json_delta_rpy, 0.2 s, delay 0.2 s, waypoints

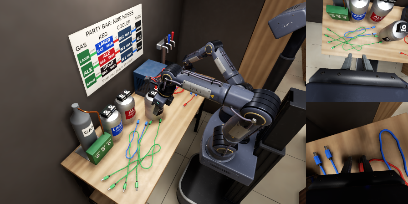R 501 -565 798, -9 -42 -90, -98 21 0, 31. L 388 280 1149, 26 1 -97, 3 -100 0, 31. Base. Camera 106 814 1759, 36 -64 -68, -86 -50 1

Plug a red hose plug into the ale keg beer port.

{"right": {"position": {"x": 13.0, "y": -2.0, "z": 0.0}, "rotation": {"roll": 0.1, "pitch": 0.3, "yaw": 0.4}}, "left": {"position": {"x": -0.2, "y": 0.5, "z": 0.1}}}
